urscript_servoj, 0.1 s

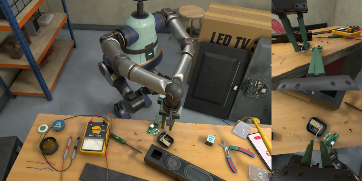R joints 108 26 -107 35 106 -98 -116, 592 -328 763, 0 0 -100, -84 -55 0, 22. L joints 84 -18 -99 48 127 -3 144, 538 -333 742, 37 -91 -21, -93 -38 1, 0. Torso joints 39. Camera 868 -744 1521, -51 44 -74, 65 76 0
servoj([1.8829, 0.4542, -1.8673, 0.6039, 1.8531, -1.7161, -2.0215]) # right
rq_move(185) # right
servoj([1.4708, -0.3146, -1.7345, 0.8311, 2.2131, -0.0605, 2.5198]) # left
rq_move(255) # left
set_torso([0.039])

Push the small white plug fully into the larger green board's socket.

servoj([1.8709, 0.4733, -1.8642, 0.6392, 1.8479, -1.6970, -1.9848]) # right
servoj([1.4681, -0.3194, -1.7400, 0.8210, 2.2136, -0.0737, 2.5205]) # left
rq_move(251) # left
